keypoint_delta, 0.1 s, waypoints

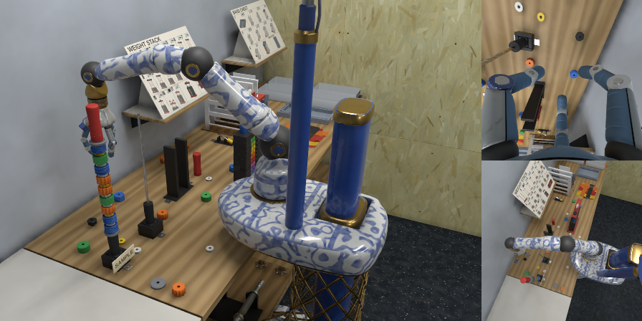R -441 664 1348, -1 100 0, -69 0 72, 57, tips 0 -37 147, 32 18 147, -31 19 147. Base. Camera 955, 0 46 89, 100 0 0

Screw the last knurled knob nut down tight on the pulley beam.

R501527494525495498517505504t500500500i500500500m500500500 B500501500
